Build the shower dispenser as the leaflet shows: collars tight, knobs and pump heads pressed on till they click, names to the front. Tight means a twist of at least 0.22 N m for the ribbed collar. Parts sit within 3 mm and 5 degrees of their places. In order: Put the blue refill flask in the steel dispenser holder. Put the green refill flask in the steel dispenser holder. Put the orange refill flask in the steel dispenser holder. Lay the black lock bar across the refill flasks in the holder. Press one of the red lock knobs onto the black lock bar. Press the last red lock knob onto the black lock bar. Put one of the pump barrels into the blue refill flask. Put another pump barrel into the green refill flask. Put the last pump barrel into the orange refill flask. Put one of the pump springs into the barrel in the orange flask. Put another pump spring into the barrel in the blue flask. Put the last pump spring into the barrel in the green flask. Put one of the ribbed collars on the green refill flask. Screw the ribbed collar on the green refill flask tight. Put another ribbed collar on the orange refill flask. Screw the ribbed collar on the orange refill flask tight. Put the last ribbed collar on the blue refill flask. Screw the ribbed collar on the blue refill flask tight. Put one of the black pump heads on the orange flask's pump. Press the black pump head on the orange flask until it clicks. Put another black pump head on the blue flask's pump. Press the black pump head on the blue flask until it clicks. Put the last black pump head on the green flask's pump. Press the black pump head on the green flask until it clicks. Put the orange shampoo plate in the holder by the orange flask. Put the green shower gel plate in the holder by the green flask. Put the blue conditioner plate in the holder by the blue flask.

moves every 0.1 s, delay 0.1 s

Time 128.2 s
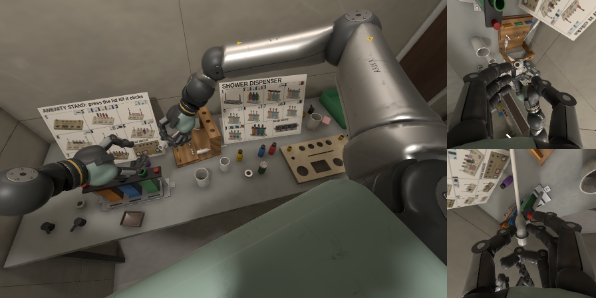C554 R452617346438577483573548451015t500483644i523528646m500515648r477478598e570543348 L441604322531559575455440566034t500526645i523475646m500475646r477475647e362535223 E474555

R495496499494503508500 L513516523506500498500
R498498498497502505500 L508512515
L505506508
L503503503
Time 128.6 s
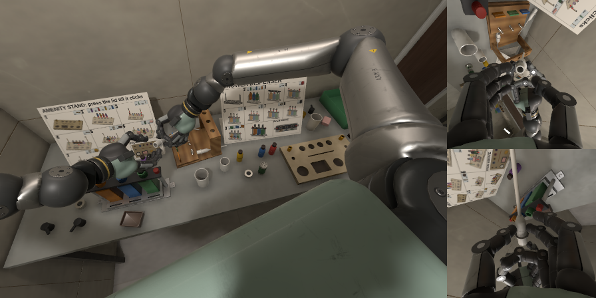C554 R450616345431570481567551446015t500483644i523528646m500515648r477478598e574547347 L445609330532555578454437563034t500526645i523475646m500475646r477475647e364540232 E474555

hold
hold
hold
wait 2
R500499499
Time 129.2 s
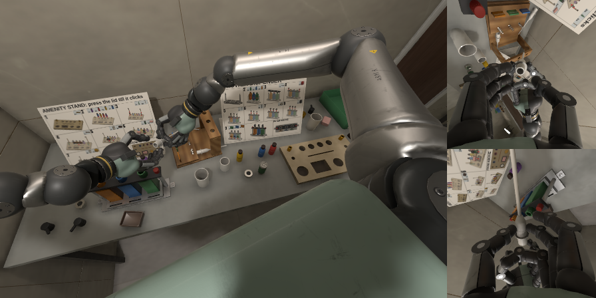C554 R450616345431570481567551446015t500483644i523528646m500515648r477478598e574547347 L445609330532554578454437563034t500526645i523475646m500475646r477475647e364541233 E474555

hold
R500500499
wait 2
L501505505
L502511510501499500500
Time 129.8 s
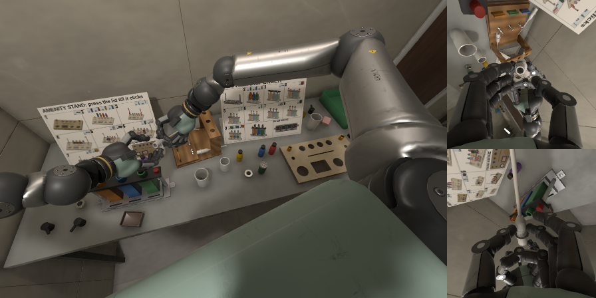C554 R450616345431570481567551446015t500483644i523528646m500515648r477478598e573547348 L446610331532554578454437563034t500526645i523475646m500475646r477475647e364541234 E474555

L503512512
L504508511
L503504506
L502500501e503498507
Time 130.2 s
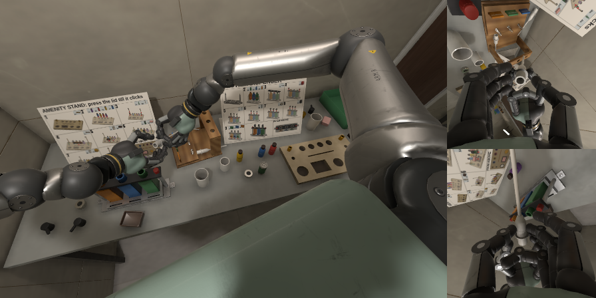C554 R450617345431570481567551446015t500483644i523528646m500515648r477478598e573547347 L447614336531554578453437562034t500526645i523475646m500475646r477475647e365544239 E474555

hold
hold
Lt500498500i500501500m500501500r500503500
R500499499 Lt500494500i500505500m500505500r500506500
